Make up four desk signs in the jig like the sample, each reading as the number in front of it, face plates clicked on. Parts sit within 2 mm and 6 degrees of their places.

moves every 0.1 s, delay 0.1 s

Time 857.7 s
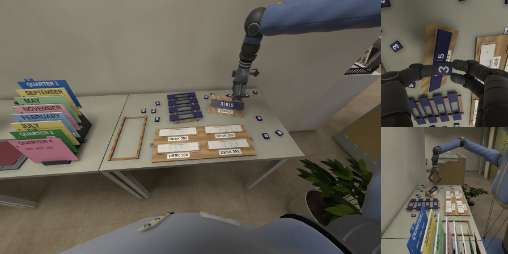C550 R566616409501600500492500400029t500472659i515523661m485523660e642501336 E501550

R449497474500497501500e483498512
R449498474e479496513
R450498474499498501500e476497515
R450499474499498501500
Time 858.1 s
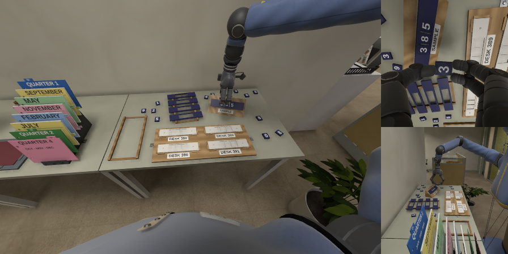C550 R543615397500600500495500400029t500472659i515523661m485523660e631498342 E501550

R449501474499497501500
R450503474
R450504475500498500500e468501518
R449505475500498500500e465500518
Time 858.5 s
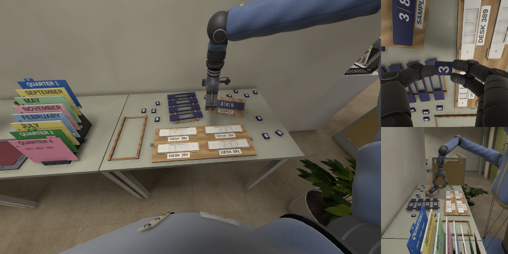C550 R522617387500600500499500400029t500472659i515523661m485523660e618498350 E501550

R449506474500497501500e464501517
R450508474
R451510474500498501500
R451512475500498500500
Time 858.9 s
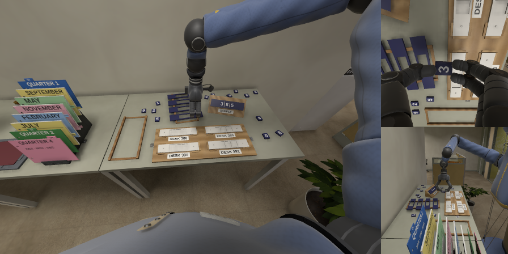C550 R502620377500600500502500400029t500472659i515523661m485523660e602499357 E501550

R452516476499498500500
R453519476499497501500e458514516
R459522479
R465525481500498501500
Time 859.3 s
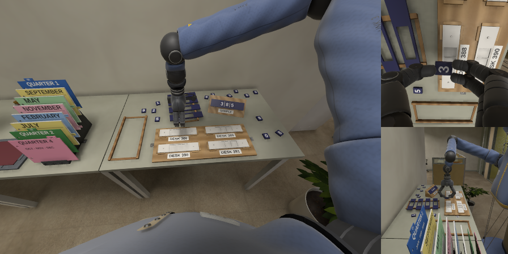C550 R483628367500600499505499400029t500472659i515523661m485523660e584504364 E501550

R475526486500498500500
R483525491
R491519496
R496513497501499501500
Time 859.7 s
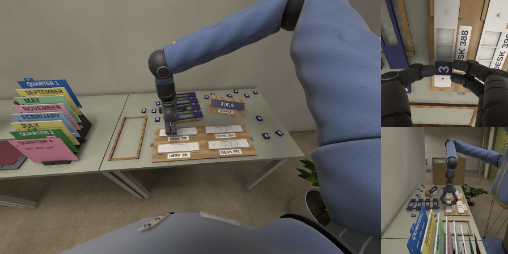C550 R476638363501600499507499400029t500472659i515523661m485523660e575510367 E501550

hold
hold
hold
hold
R499500500
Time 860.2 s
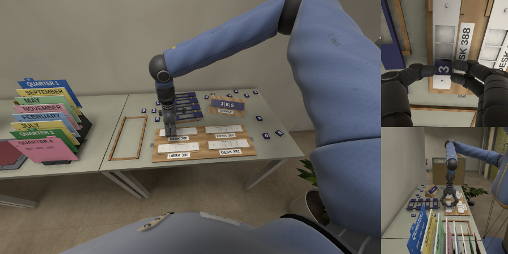C550 R475640363500600500508500400029t500472659i515523661m485523660e575512368 E501550

R499500501
hold
hold
hold
R500503499
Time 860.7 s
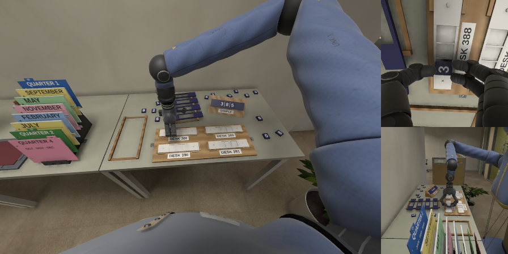C550 R475641363500600500508500400029t500472659i515523661m485523660e575513368 E501550

R500507499500501500500
R500508499e499504501
R499506499e499503501
R499503499
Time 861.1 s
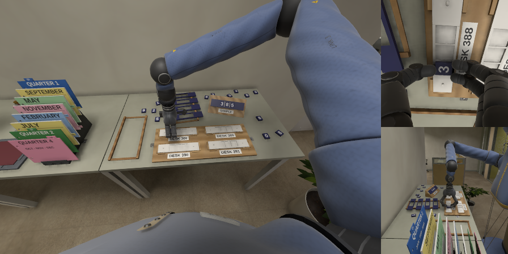C550 R475644363500600500507500400029t500472659i515523660m485523660e574514369 E501550

hold
R499500499
hold
hold
hold
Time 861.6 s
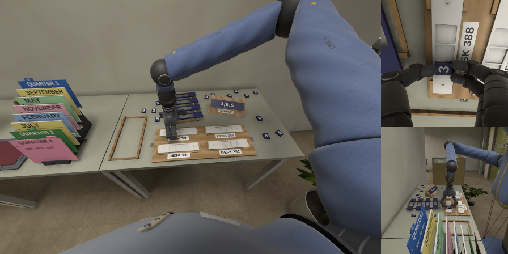C550 R475644363500600500507500400029t500472659i515523660m485523660e574514369 E501550

Rt500502500i500497499m500497499
R499498499t500499500i500499500m500499500
R499496499t500498500i500502500m500502500
R499495499t500497499i500504500m500504500
R500491499t500494500i500509500m500509500
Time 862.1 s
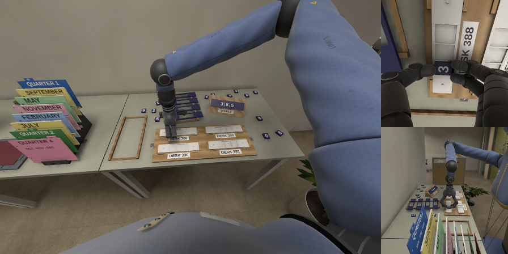C550 R475643363500600500507500400031t500471659i515524660m485524660e574514369 E501550

R501486499500499500500t500494500i500510500m500510500
R507477501i500507500
R516472503500499499500
R529470506500499499500
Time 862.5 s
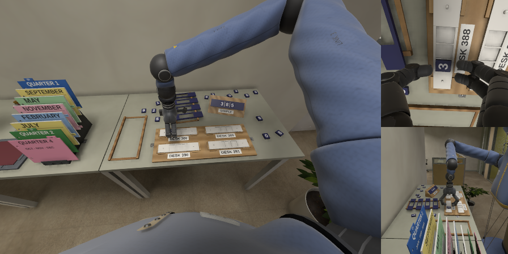C550 R477638363500600500508500400046t500465659i515533661m485533661e577511367 E501550

R540473508500499500500e544482485
R549477510500499500500e551486483
R552482511500498500500e552489481
R552487511e551492480
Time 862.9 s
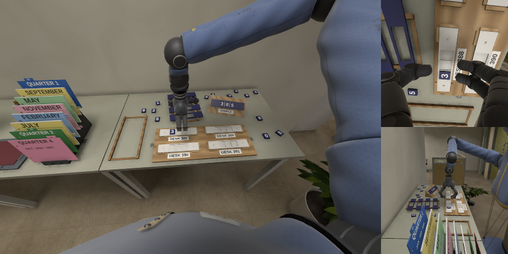C550 R492627367500600500509500400048t500464659i515534661m485534661e593503361 E501550

R552489511499499499500
R553491511
R553493511500499499500
R554494512e548500475
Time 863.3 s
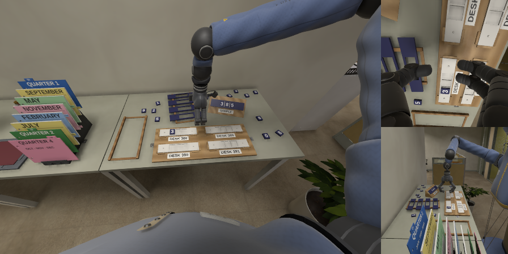C550 R517623373499600499511499401048t500464659i515534661m485535661e620501350 E501550

R554495512500499499500e544499474
R553497511500498499500
R553499511
R553499511501499499500
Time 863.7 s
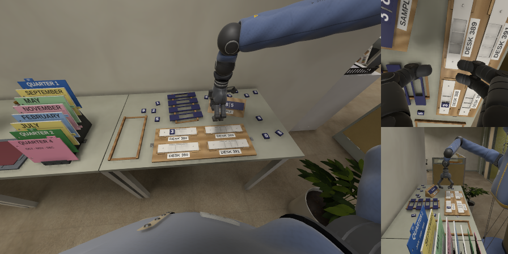C550 R540621378499600499514499401048t500464659i515534661m485535661e638502339 E501550

R554501511501499499500e537507473
R553502511e533506474
R553503512500499499500e531508475
R553504512500498499500e530511475
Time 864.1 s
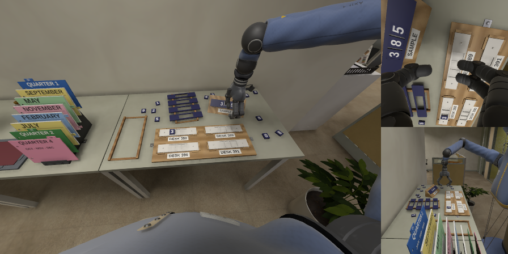C550 R562623383499600499515499401048t500464659i515534661m485535661e652505328 E501550

R553507511e528512476
R553508511e526513477
R553510511501499499500e524514478
R551514510e521515480
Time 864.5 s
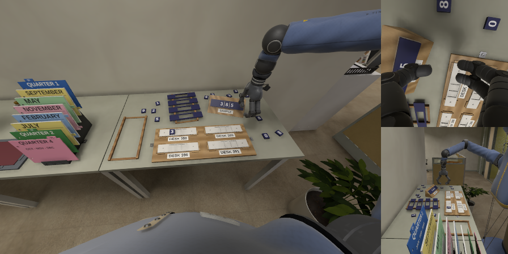C550 R582626387499600499517499401048t500464659i515534661m485535661e661508320 E501550

R550517510500499499500e519516483
R545520509500499499500e515515487
R540523508501499499500
R528524506501499499500
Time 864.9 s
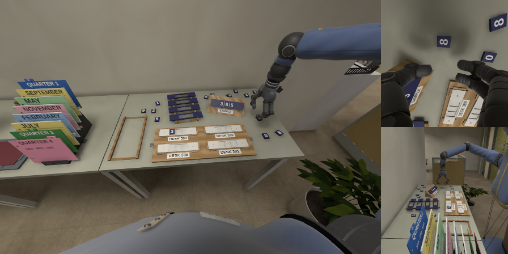C550 R605634392499600499519499402048t500464659i515534661m485535661e669515312 E501550

R518523504501499499500
R508518502
R503512500
R499505499
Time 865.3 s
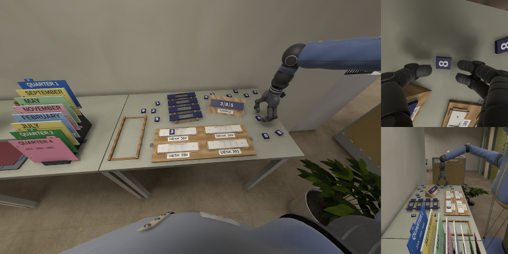C550 R612644394500600499520499402048t500464659i515534661m485535661e671520312 E501550

hold
hold
R499498499
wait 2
R499498499
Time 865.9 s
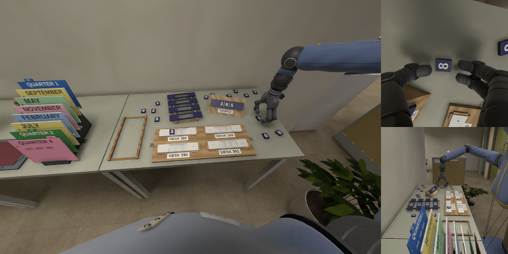C550 R612645394500600500520500402048t500464659i515534661m485535661e671520312 E501550

R499498498
hold
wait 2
R499505500500501500500t500505500i500496500m500495500
R499511501500502500500
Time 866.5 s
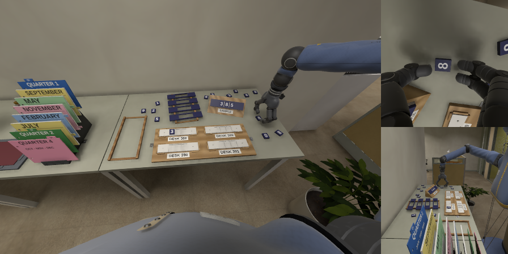C550 R612645394500600500519500402046t500465659i515533661m485534661e671520312 E501550

R499509501500502500500i500494500
R500502500t500506500i500494500m500495500
Ri500494500m500495500
Ri500494500m500495500
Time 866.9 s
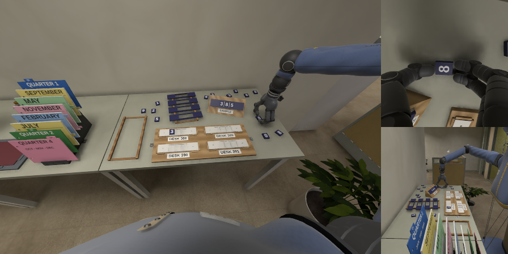C550 R612648394500600499518499402032t500472659i515526660m485527660e671522312 E501550

Rt500502500i500494500m500495500
Rt500498500i500500499m500495500
Ri500500499m500495499
R499498499t500501498i500498499m500499499
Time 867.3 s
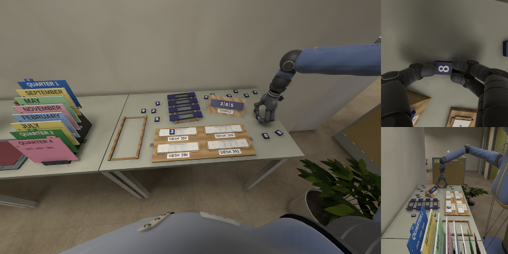C550 R613648394500600499518499402030t500471659i515524660m485522661e671522313 E501550

R499493499t500505498i500496499m500499499
R497485499t500507497i500495498m500498498e499493499
R492475498500501500500t500506498e498487498
R484468496i500494498m500496498
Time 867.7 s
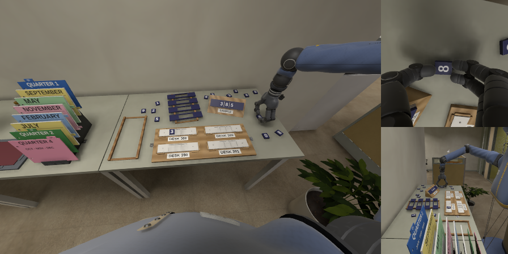C550 R611643394500600500517500401029t500472659i515523660m485523660e670519312 E501550

R470467492500501500500t500506498
R458468490
R450474488499501500500
R448479487499502500500e481486519
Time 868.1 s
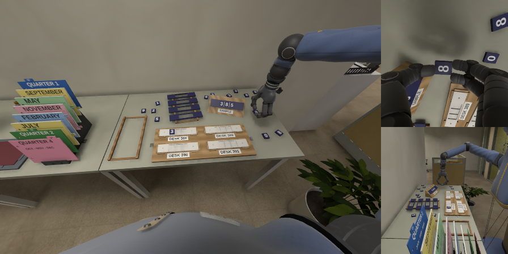C550 R599632391500600500516500401029t500472659i515523660m485523660e668514313 E501550

R445483487e478485521
R445486487e477488522
R444489486499501500500e476492524
R444491486e474493525
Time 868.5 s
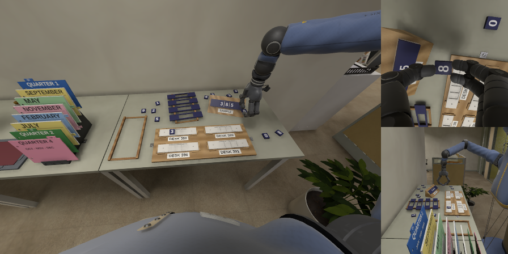C550 R574625385501600500514500401029t500472659i515523660m485523660e656507324 E501550

R443493486500501501500e472493525
R444494486500501501500e470494525
R444495486e468495526
R444497486499501501500e466497527
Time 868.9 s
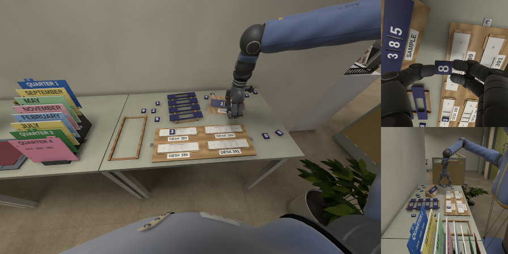C550 R551623380501600500513500401029t500472659i515523660m485523660e643502336 E501550

R443499486e464498527
R444501486500501501500e462500526
R444501486e459502526
R444502486500501500500e458502526
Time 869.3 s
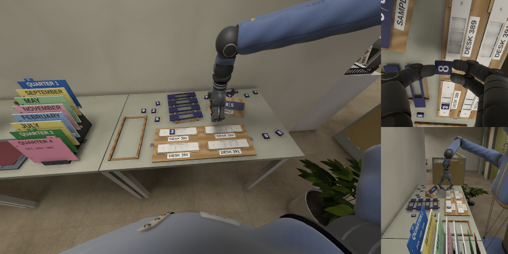C550 R528624374500600500511500401029t500472659i515523660m485523660e625501347 E501550

R445505486e456503525
R444507486500501501500e454504523
R445509487500502501500
R446512487
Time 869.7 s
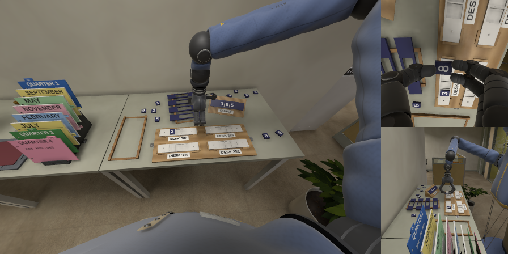C550 R505627369501600499509499400029t500472659i515523660m485523660e605502357 E501550

R449515487
R455518488500501501500e458515517
R466521491
R476520494
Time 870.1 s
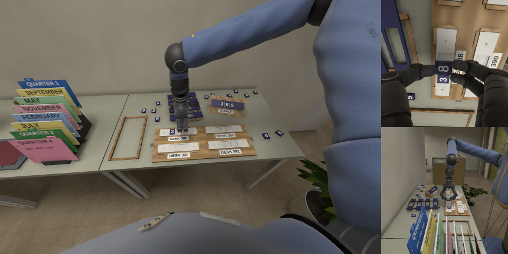C550 R488633365501600499508499400029t500472659i515523660m485523660e590506363 E501550

R487517496
R494512498
R498506498
R499501499
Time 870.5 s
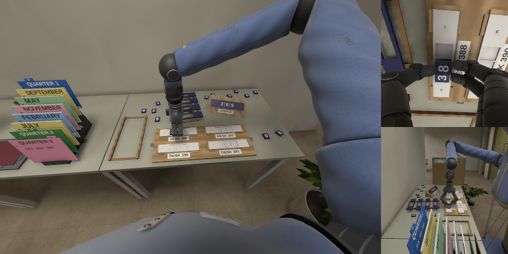C550 R484641364500600499508499400029t500472659i515523660m485523660e583512367 E501550

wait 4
R500499500
hold
hold
hold
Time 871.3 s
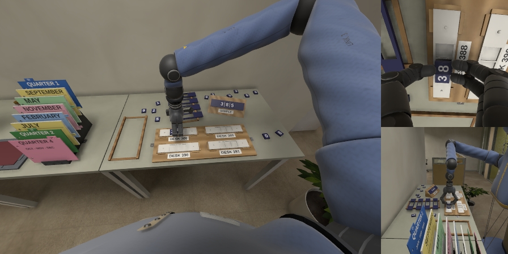C550 R484641364500600499508499400029t500472659i515523660m485523660e583512367 E501550

R498504499500501500500
R498508500
R499508500i500494497m500497499
R499505499
R499503498
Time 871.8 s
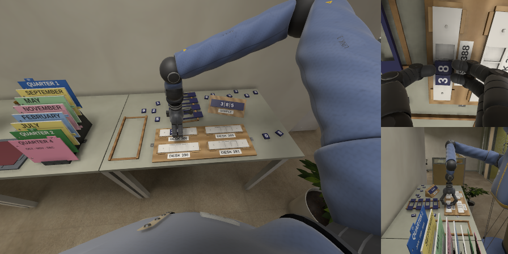C550 R484644364500600499507499400029t500472659i515523660m485523660e583514367 E501550

hold
R499500499
hold
hold
hold
